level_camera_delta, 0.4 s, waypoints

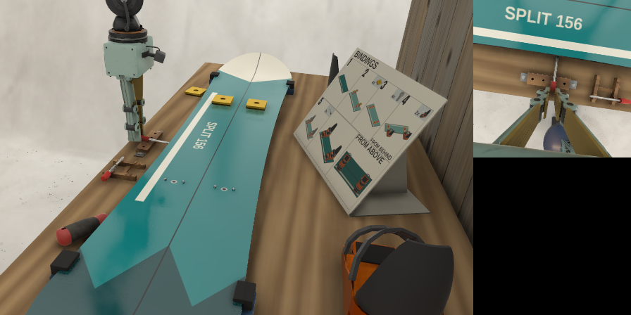R -234 479 1052, 3 100 0, -16 0 -99, 12. Base. Camera 483, 3 46 89, 100 -7 0

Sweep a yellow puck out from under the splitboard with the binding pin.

R476500505500500507488 B500499500
